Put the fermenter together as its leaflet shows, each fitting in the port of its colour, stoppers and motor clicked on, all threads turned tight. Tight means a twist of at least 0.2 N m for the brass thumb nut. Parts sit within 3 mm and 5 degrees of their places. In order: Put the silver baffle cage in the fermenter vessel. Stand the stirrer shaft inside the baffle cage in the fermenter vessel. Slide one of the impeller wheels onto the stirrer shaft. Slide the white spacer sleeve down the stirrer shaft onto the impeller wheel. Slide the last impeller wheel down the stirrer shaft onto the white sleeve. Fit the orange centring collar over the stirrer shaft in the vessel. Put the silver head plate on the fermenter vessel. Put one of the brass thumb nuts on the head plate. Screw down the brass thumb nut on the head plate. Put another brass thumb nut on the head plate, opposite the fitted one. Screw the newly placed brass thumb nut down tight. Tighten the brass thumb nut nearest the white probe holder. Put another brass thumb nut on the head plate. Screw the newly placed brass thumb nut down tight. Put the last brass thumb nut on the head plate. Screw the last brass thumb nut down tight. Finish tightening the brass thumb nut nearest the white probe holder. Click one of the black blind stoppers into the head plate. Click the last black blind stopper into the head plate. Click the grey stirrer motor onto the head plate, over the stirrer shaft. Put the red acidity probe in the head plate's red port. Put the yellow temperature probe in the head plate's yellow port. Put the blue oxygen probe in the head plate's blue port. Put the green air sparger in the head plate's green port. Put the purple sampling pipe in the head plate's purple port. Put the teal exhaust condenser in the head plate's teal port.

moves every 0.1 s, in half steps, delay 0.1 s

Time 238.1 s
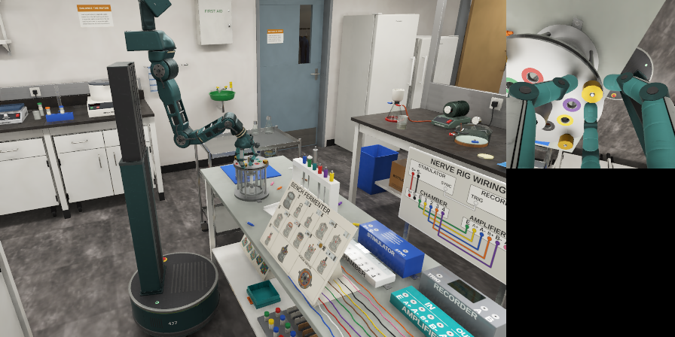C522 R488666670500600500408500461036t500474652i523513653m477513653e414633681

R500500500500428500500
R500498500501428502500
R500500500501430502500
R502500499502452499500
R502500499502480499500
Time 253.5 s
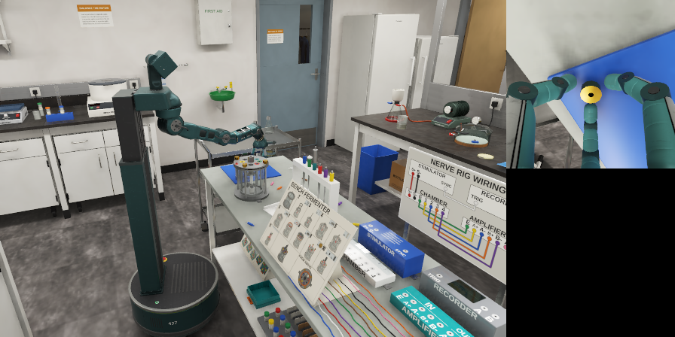C522 R510711800500600500453500412038t500473653i524514653m476514653e453651740

Rt500505500i495497500
Rt500505500i495497500m505497500
Rt500505500i495497500m505497500
Rt500505500i495497500m505497500
Rt500501500i498499500m505497500
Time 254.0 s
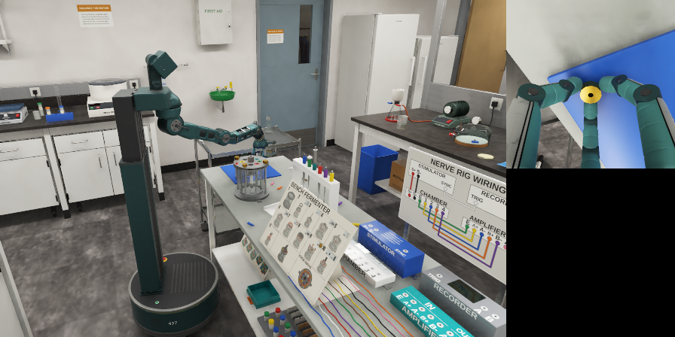C522 R510711800500600500453500412023t500480653i518510654m483510653e453651740

Rt500503499i495497498m503498499
Rt500508496i489494494m509495495
Rt500513494i483490491m515491491
R500494500t500514494i482489490m517490490
R500480500t500513494
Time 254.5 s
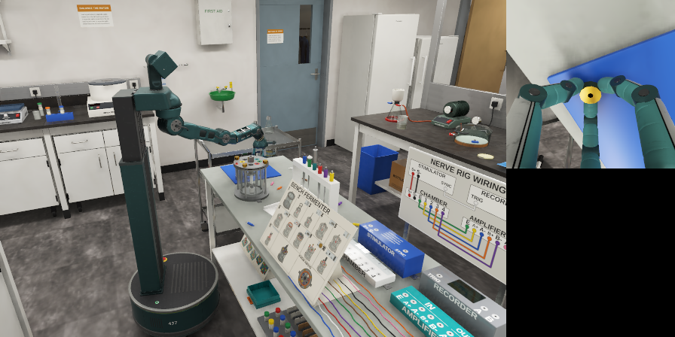C522 R510711800500600500453500412020t500482652i516509653m485509653e453651740

R500470500
R499470498
R499480498
R500494500
hold
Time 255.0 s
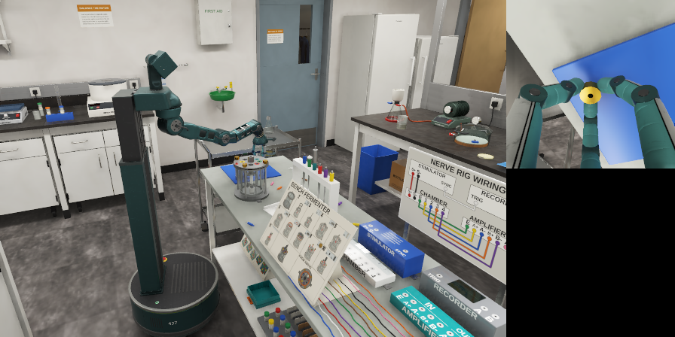C522 R510705800500600500452500412019t500482652i516509653m485509653e453651740

R500502500
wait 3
R500496500
R500488500e502488499
R500478500e502476499
R500466500e502464499
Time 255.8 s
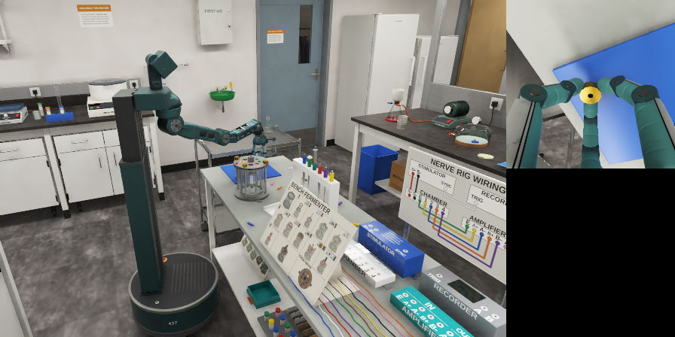C522 R510704800500600500453500412019t500482652i516509653m485509653e453649740

R500456500e502460499
R500448500e502458499
R500452500e502460499
R500458500e502462499
R499462498e501464497
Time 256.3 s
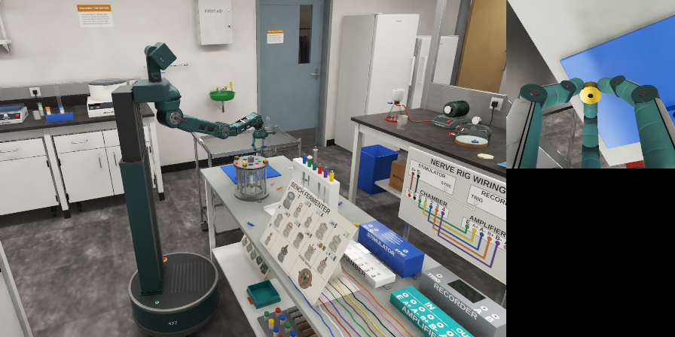C522 R510692800500600500453500412019t500482652i516509653m485509653e453638740

R500460500e501460497
R500462500e502458499
R500462500e502460499
R500462500e499462498
R500460500e499462498
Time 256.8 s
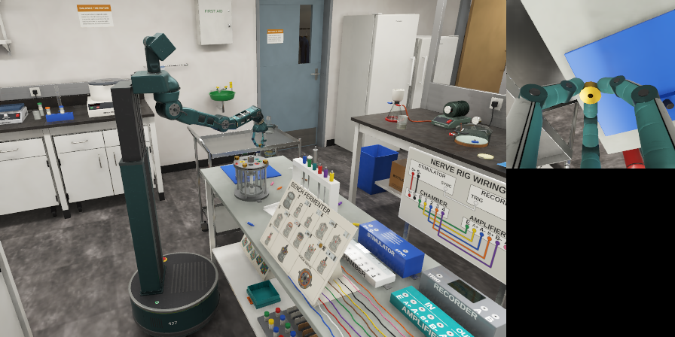C522 R510682800500600500453500412019t500482652i516509653m485509653e453628740

R500460500e499462498
R499462498e501462497
R499460498e501460497
R500458500e502458499
R500460500e502460499
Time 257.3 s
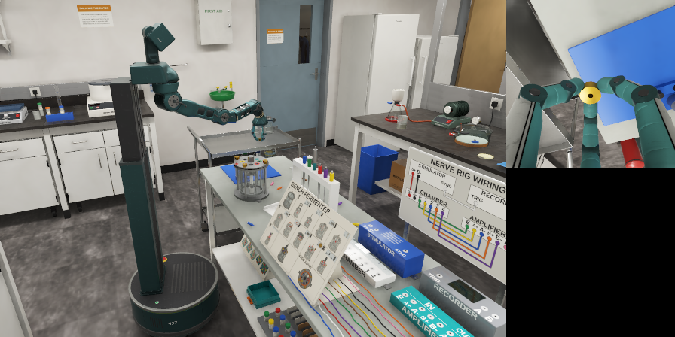C522 R510671800500600500453500412019t500482652i516509653m485509653e453617740

R500462500e500460500
R500460500e500460500
R500460500e500460500
R500464500e499462498
R500472500e499462498
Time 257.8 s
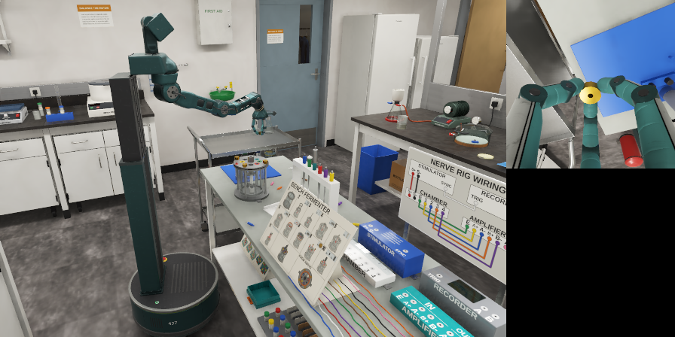C522 R510661800500600500453500412019t500482652i516509653m485509653e453607740

R499484498e499474498
hold
R500500500
hold
hold
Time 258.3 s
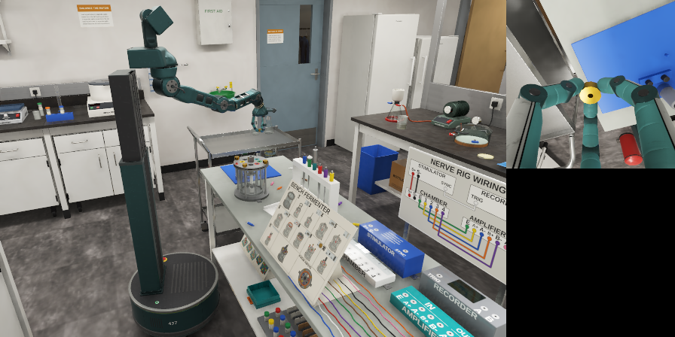C522 R510658800500600500453500412019t500482652i516509653m485509653e453603740

hold
R498492486
R498490468501498502500
R496494440501496502500i484490491m517489490
R495496418500496500500
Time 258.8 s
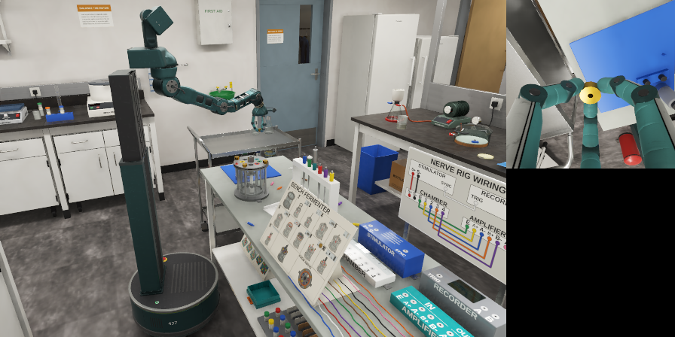C522 R510657796500600500453500411019t500482652i516509653m485509653e452611735

R492500404500496500500
R493498397500496500500
R492498395499496503500
R493500397499496503500
R493500397
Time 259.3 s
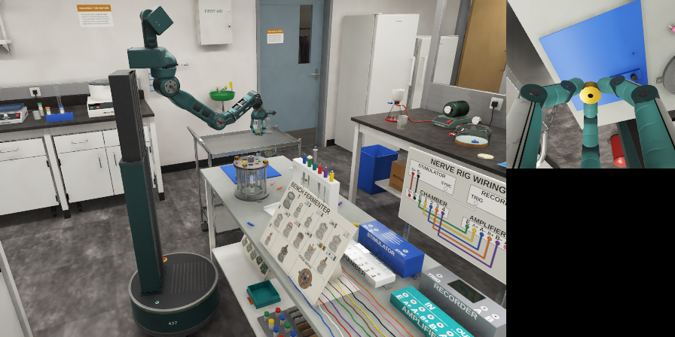C522 R508657770500600501457501410019t500482652i516509653m485509653e449627719

R493500397
R493498397
R493498397
R493498397
R493500397498502501500
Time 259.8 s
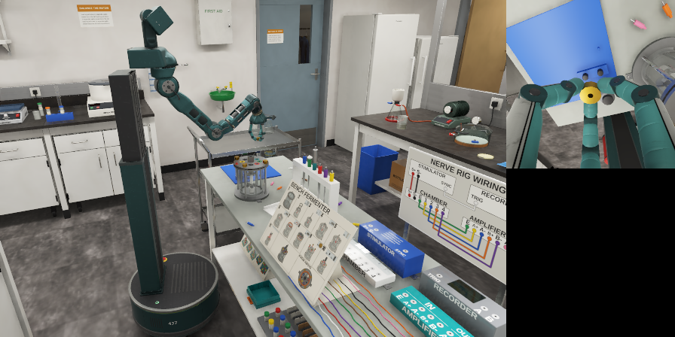C522 R506656742500600501457501410019t500482652i516509653m485509653e446635705

R493500397498504501500
R492500398499504503500
R493498401499504503500m517489489
R494500408498504501500m517489489
R496504431498504501500m516489490
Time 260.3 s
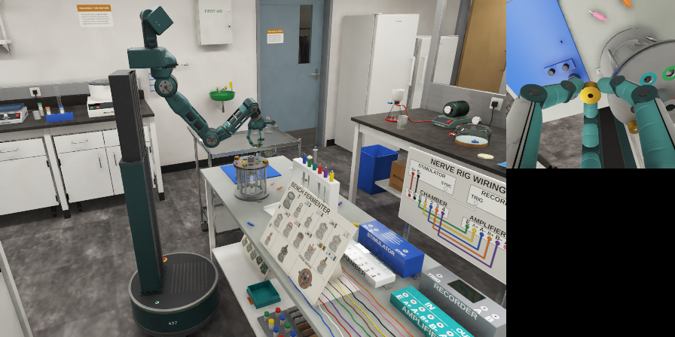C522 R505656716500600501454501411019t500482652i516509653m485509652e444639692

R497508455
R498512481500502500500
R500514496
R500510500498500501500
hold
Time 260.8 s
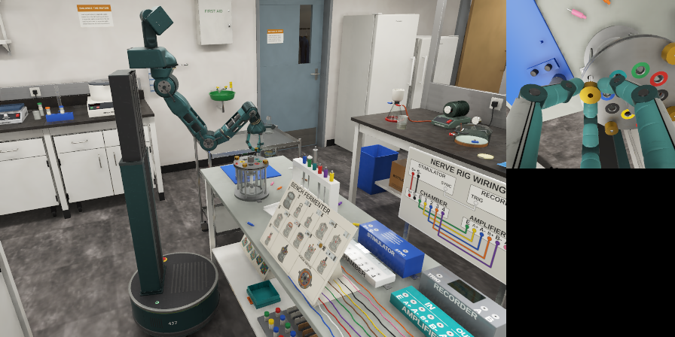C522 R504659707500600501453501412019t500482652i516509653m485509652e442640689

Ri484490491m516489490
hold
Ri484490491m516489490
R499506503501500497500i484490491m516489490
R498512501i484490491m516489490
R498516501i484490491m516489490
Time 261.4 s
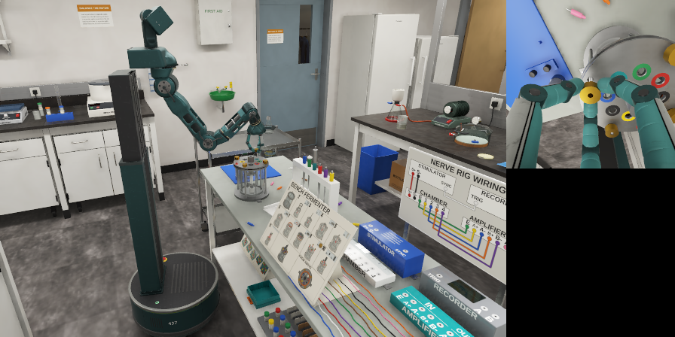C522 R504661707501600500453501412019t500482652i516509653m485509652e441641689

R500518500i484490491m516489490
R500518500i484490491m516489490
R500516500i484490491m516489490
R500512500i484490491m516489490
R500508500i484490491m516489490
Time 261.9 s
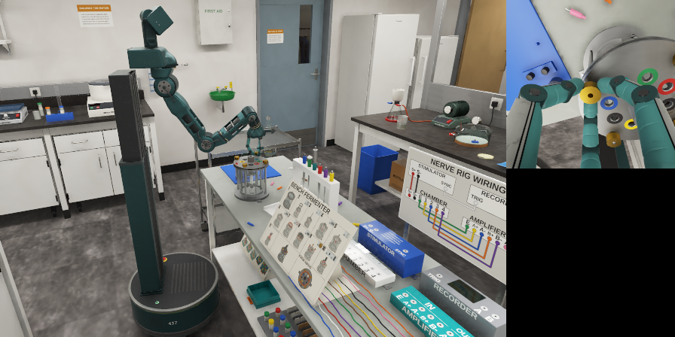C522 R504665707501600500453500412019t500482652i516509653m485509652e439642689

Ri484490491m516489490
Ri484490491m516489490
Ri484490491m516489490
Ri484490491m516489490
Rt500510496i488492494m512491493
Rt500503499i496497498m504497498
Rt500499500i501500500m499500500
Rt500499500
Rt500498500i501501500m499501500
R500500500t500498500i502501500m498501500
Rt500494500i505503500m495503500
Rm494503500
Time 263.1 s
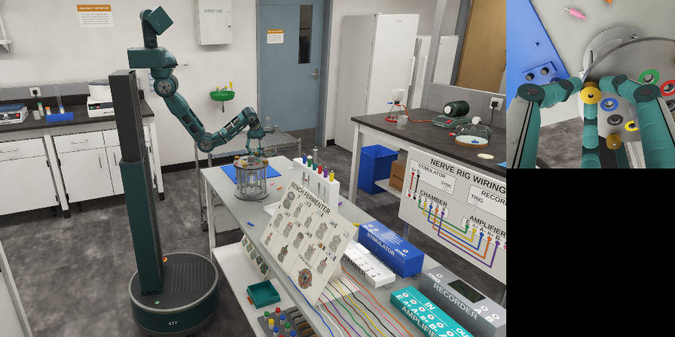C522 R504665707501600500453501412027t500478653i519511653m482511653e439642689

hold
hold
hold
hold
R500498500504500498500
R500498500513500494500
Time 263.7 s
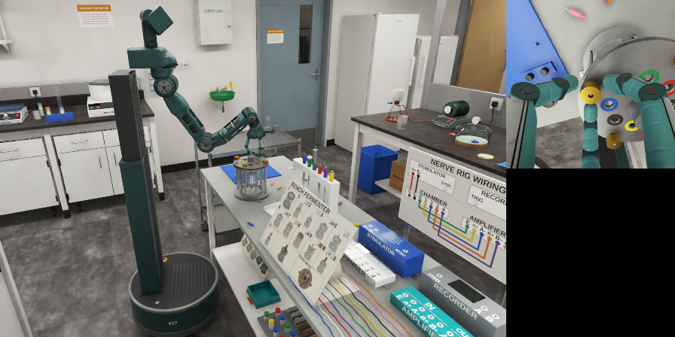C522 R504665707501600501453502412036t500474653i523513653m477513653e439642689

R496498497520500491500
R486498489516500492500
R481500483
R495502471
R516502464i500500499
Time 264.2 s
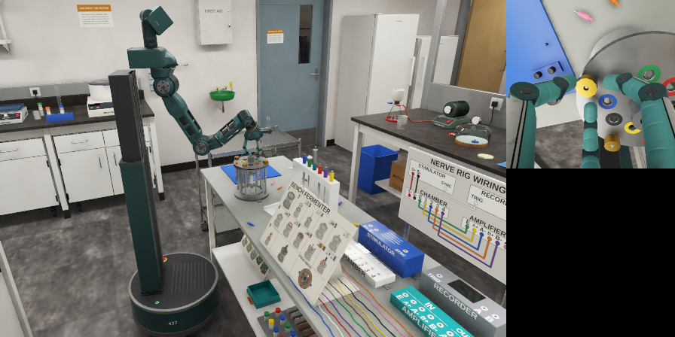C522 R502665705506599512454513412039t500469654i523513653m477513653e434645685

R530500488
R530502521t500508498
R527500543t500506498
R520498548t500501499
R495498536t500499500m505497499
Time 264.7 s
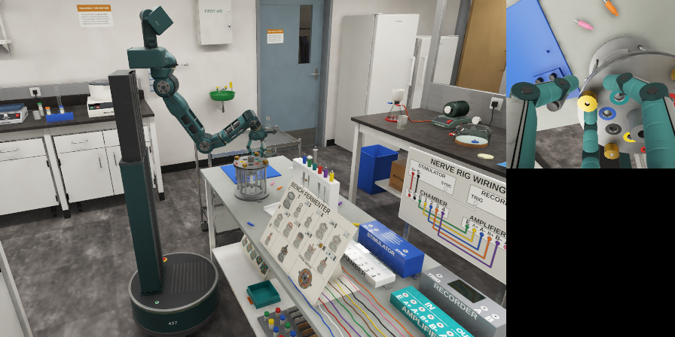C522 R508665709505599512453513412040t500475652i523513652m470517654e439642687

R467500515m508495497
R449502500500500500500m506497498
R447500492m501499499
R469502477m499500501
R503502463i491495498
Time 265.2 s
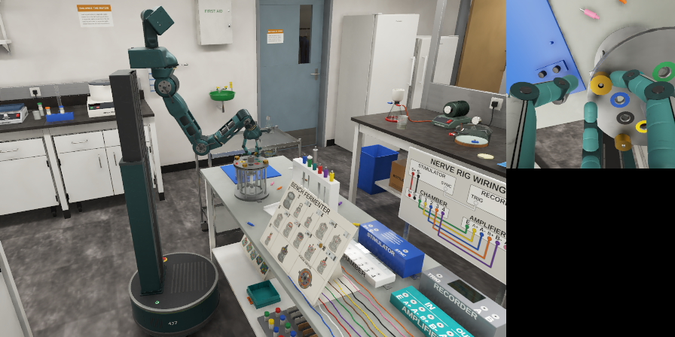C522 R499665709506599511454513412039t500474652i527516653m478513652e432646687

R526500457i493496498
R532502460i498499500
R536502487t500504499
R531502519t500508498i501501501
R527498543
